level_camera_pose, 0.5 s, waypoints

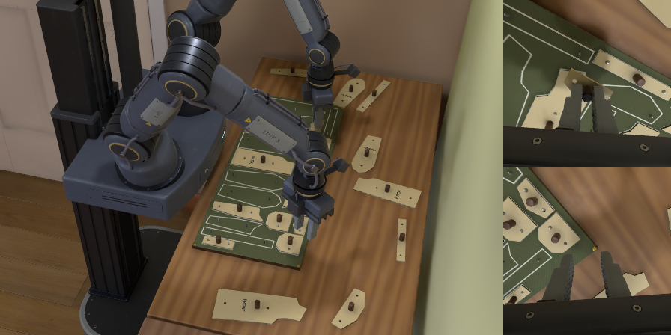R 123 1183 1066, 0 100 1, 65 0 -76, 30. L 179 1219 1483, 0 100 0, 13 0 -99, 11. Base. Camera 1294, 0 68 73, 100 0 0
R531796517500600501565500424030 L545805621500600500513500401011 B500500500

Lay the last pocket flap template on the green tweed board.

R549801490500600500523500403030 L537805571500600500517500402000
